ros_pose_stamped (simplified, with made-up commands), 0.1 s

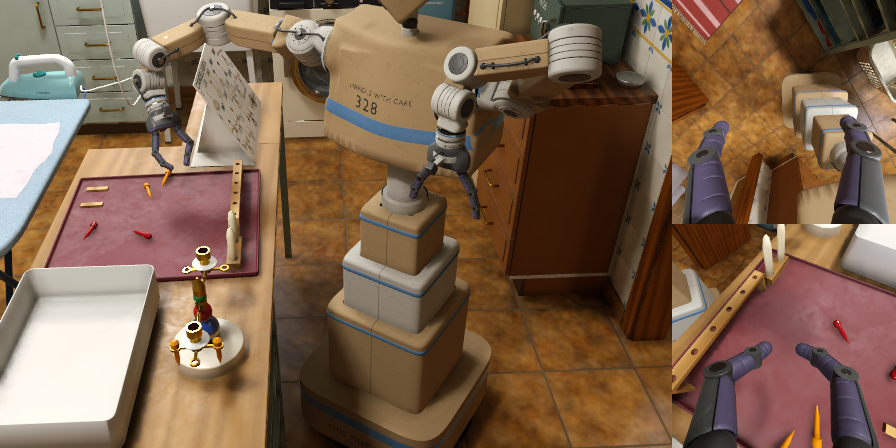R 320 -513 938, 32 61 -73, 89 -46 0, 27, tips 0 -22 146, 0 21 147. L 261 227 1041, 0 0 -100, 0 -100 0, 126, tips 0 75 146, 0 -74 147. Base. Camera 1444 734 1894, -68 -45 -58, -55 84 -1
right_pose: {position: {x: 0.3195, y: -0.5126, z: 0.9381}, orientation: {x: -0.795, y: -0.481, z: -0.317, w: 0.192}}
right_gripper: {position: 0.0270}
right_thumb: {thumb_x: 0.0000, thumb_y: -0.0221, thumb_z: 0.1461}
right_index: {index_x: 0.0000, index_y: 0.0215, index_z: 0.1467}
left_pose: {position: {x: 0.2608, y: 0.2272, z: 1.0405}, orientation: {x: 1.000, y: 0.000, z: 0.000, w: 0.001}}
left_gripper: {position: 0.1261}
left_thumb: {thumb_x: 0.0000, thumb_y: 0.0746, thumb_z: 0.1460}
left_index: {index_x: 0.0000, index_y: -0.0741, index_z: 0.1465}
base: {forward: 0.0000, left: 0.0000, turn_left: 0.000}

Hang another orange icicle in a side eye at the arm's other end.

right_pose: {position: {x: 0.3250, y: -0.5684, z: 0.9098}, orientation: {x: -0.846, y: -0.462, z: -0.230, w: 0.129}}
right_gripper: {position: 0.0275}
right_thumb: {thumb_x: 0.0000, thumb_y: -0.0226, thumb_z: 0.1461}
right_index: {index_x: 0.0000, index_y: 0.0216, index_z: 0.1467}
left_pose: {position: {x: 0.2605, y: 0.2272, z: 1.0406}, orientation: {x: 1.000, y: 0.000, z: 0.000, w: 0.001}}
base: {forward: -0.0002, left: -0.0001, turn_left: 0.000}
